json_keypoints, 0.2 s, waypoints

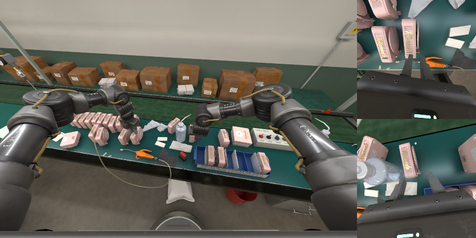R 598 -115 128, 48 -4 -88, -9 -100 0, 56. L 611 289 135, 1 0 -100, -38 -93 0, 20. Base. Head 0 46. Camera 131 0 747, 70 0 -72, 0 -100 0
{"right": {"points": [540.9, -109.9, 233.5, 601.6, -76.7, 128.3, 594.8, -152.5, 128.0]}, "left": {"points": [610.4, 288.6, 254.6, 603.7, 270.2, 134.5, 618.6, 307.0, 134.6]}, "base": [0.0, 0.0, 0.000], "head": [-0.001, 0.800]}

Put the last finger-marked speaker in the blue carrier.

{"right": {"points": [549.9, -97.3, 227.3, 617.9, -64.3, 126.6, 611.6, -140.2, 126.3]}, "left": {"points": [610.5, 288.4, 254.6, 603.7, 270.0, 134.5, 618.7, 306.8, 134.6]}, "base": [0.1, 0.0, 0.000]}
